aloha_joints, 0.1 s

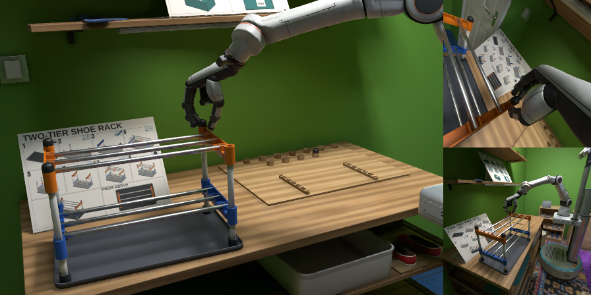R joints -50 35 70 -33 42 20, 601 589 292, 9 4 -100, 85 52 10, 32, tips 21 40 176, 34 94 178, 9 93 178, -15 61 84, -32 59 76. Torso joints 544. Base. Camera -603 1044 602, 88 -37 -29, -40 -92 -4
[-0.868, 0.609, 1.219, -0.578, 0.735, 0.354, 0.24, 0.021, 0.040, 0.176, 0.034, 0.094, 0.178, 0.009, 0.093, 0.178, -0.015, 0.061, 0.084, -0.032, 0.059, 0.076, 0.544, 0.000, 0.000, 0.000]

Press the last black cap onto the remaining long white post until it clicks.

[-0.865, 0.606, 1.221, -0.575, 0.736, 0.348, 0.23, 0.021, 0.040, 0.176, 0.033, 0.093, 0.178, 0.009, 0.094, 0.178, -0.014, 0.057, 0.090, -0.030, 0.056, 0.081, 0.544, 0.000, 0.000, 0.000]
